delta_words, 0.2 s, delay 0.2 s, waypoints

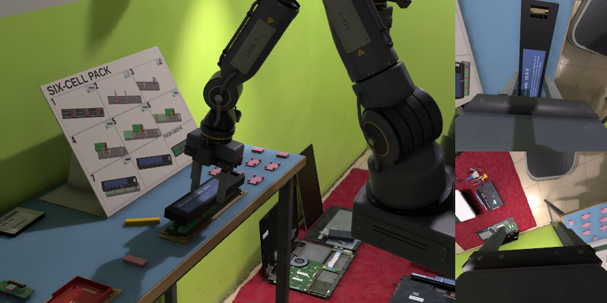R 357 392 1630, 0 100 0, -70 0 -72, 110. L -42 583 1239, -15 99 6, 87 16 -47, 50. Base. Camera 637, 0 37 93, 100 0 0

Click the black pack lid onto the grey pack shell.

R right 0 L down 1 close 10 B500500500
